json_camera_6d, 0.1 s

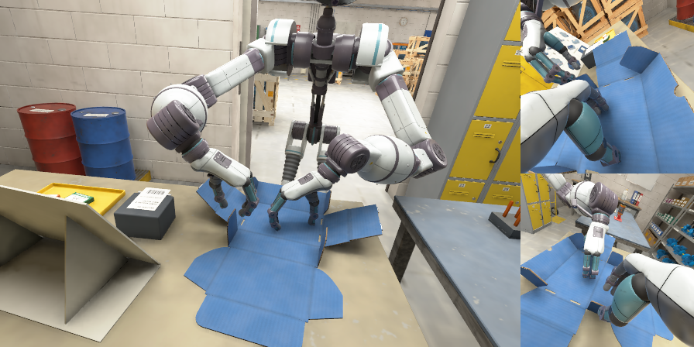R -68 80 715, 0 80 60, 96 16 -22, 35, tips 21 30 153, 30 86 155, 6 86 154. L 97 139 813, -7 90 43, 98 -2 19, 87, tips 20 -1 152, 30 -109 154, 5 -109 154. Base. Camera 498, 6 -90 -44
{"right": {"position": [-0.068, 0.080, 0.715], "rotation": [0.275, -0.579, 0.768, 0.962, 0.163, -0.221], "gripper": 0.035, "thumb": [0.021, 0.030, 0.153], "index": [0.030, 0.086, 0.155], "middle": [0.006, 0.086, 0.154]}, "left": {"position": [0.097, 0.139, 0.813], "rotation": [-0.178, -0.435, 0.883, 0.982, -0.016, 0.190], "gripper": 0.087, "thumb": [0.020, -0.001, 0.152], "index": [0.030, -0.109, 0.154], "middle": [0.005, -0.109, 0.154]}, "base": [0.000, 0.000, 0.000]}

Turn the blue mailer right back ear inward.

{"right": {"position": [-0.074, 0.099, 0.711], "rotation": [0.275, -0.534, 0.799, 0.961, 0.170, -0.218], "gripper": 0.031, "thumb": [0.022, 0.033, 0.153], "index": [0.030, 0.085, 0.155], "middle": [0.006, 0.085, 0.154]}, "left": {"position": [0.096, 0.150, 0.821], "rotation": [-0.173, -0.441, 0.880, 0.983, -0.016, 0.185], "gripper": 0.084, "thumb": [0.021, -0.006, 0.153], "index": [0.030, -0.109, 0.155], "middle": [0.005, -0.110, 0.154]}, "base": [0.000, 0.000, 0.000]}
